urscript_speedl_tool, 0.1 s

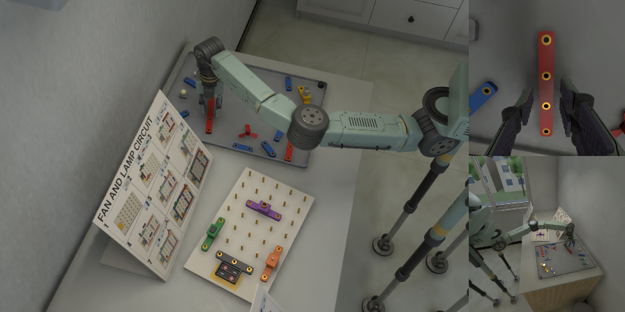R -43 1185 1026, 0 100 0, 100 0 -5, 33. Base. Camera 1227, 2 82 58, 100 -3 0

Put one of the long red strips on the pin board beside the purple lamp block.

speedl(in_tool([-0.001, 0.006, 0.044, 0.00, 0.00, 0.00]), a=5)
rq_move(184)
set_base([0.000, 0.000, 0.00])
